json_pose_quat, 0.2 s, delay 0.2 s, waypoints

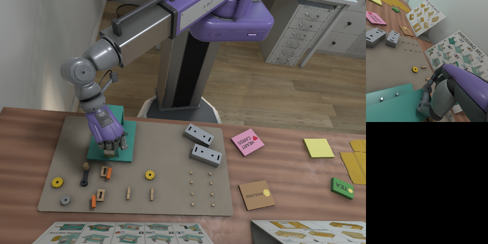R 505 -455 112, -1 1 -100, 88 47 -1, 3, tips 18 30 104, 18 64 105, 6 33 79, -8 30 72, -16 31 63. Base. Camera 885 -458 766, -52 28 -81, 23 96 18
{"arm": {"position": [0.505, -0.455, 0.112], "rotation": [0.008, -0.513, -0.858, -0.001], "gripper": 0.003, "thumb": [0.018, 0.030, 0.104], "index": [0.018, 0.064, 0.105], "middle": [0.006, 0.033, 0.079], "ring": [-0.008, 0.030, 0.072], "little": [-0.016, 0.031, 0.063]}, "base": [0.000, 0.000, 0.000]}

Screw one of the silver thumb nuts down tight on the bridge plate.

{"arm": {"position": [0.502, -0.455, 0.111], "rotation": [0.004, -0.850, -0.526, 0.002], "gripper": 0.000, "thumb": [0.018, 0.036, 0.101], "index": [0.019, 0.057, 0.102], "middle": [0.007, 0.031, 0.073], "ring": [-0.008, 0.028, 0.066], "little": [-0.016, 0.030, 0.058]}}
